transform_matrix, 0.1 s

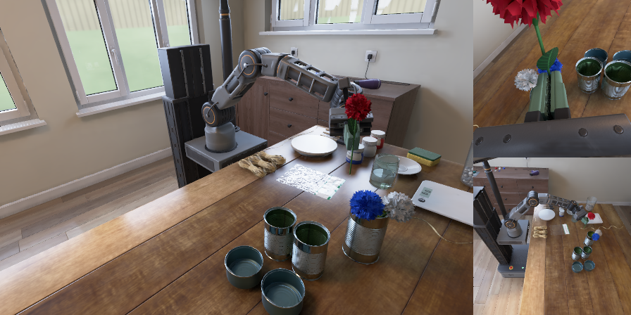R 718 -104 1028, 56 -78 -27, -83 -56 -9, 3. Camera 958 -654 1284, -68 57 -47, 66 75 -5
matrix: 0.081 -0.826 0.558 0.718 -0.272 -0.557 -0.785 -0.104 0.959 -0.088 -0.270 1.028; gripper: 0.003

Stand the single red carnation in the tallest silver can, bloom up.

matrix: 0.055 -0.817 0.575 0.755 -0.139 -0.576 -0.805 -0.105 0.989 -0.036 -0.145 1.028; gripper: 0.006
